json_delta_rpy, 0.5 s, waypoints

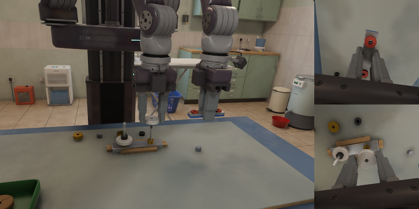R 472 57 94, -1 0 -100, 0 100 0, 39. L 487 198 102, 0 0 -100, 100 1 0, 19. Base. Camera 952 -72 308, -90 26 -34, 26 96 6

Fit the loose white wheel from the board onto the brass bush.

{"right": {"position": {"x": 0.6, "y": 0.1, "z": -11.9}, "rotation": {"roll": 0.1, "pitch": -0.2, "yaw": 0.0}, "grip": 0.31}, "left": {"position": {"x": -0.2, "y": 0.0, "z": 0.2}, "grip": 0.00}, "base": {"forward": 0.1, "left": -0.1, "turn_left": 0.0}}
